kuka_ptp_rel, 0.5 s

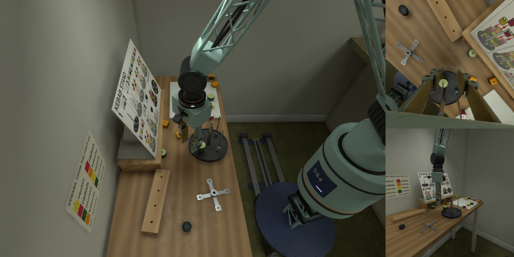R joints 21 36 117 -1 26 -48, 651 -243 121, -1 0 -100, 46 -89 0, 50. Torso joints 158. Base. Camera 821 286 874, -21 -61 -77, -96 26 5

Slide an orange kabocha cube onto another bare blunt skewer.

PTP_REL {A1 4.99, A2 4.57, A3 -7.98, A4 0.13, A5 3.12, A6 6.92}
GRIP(48.0)
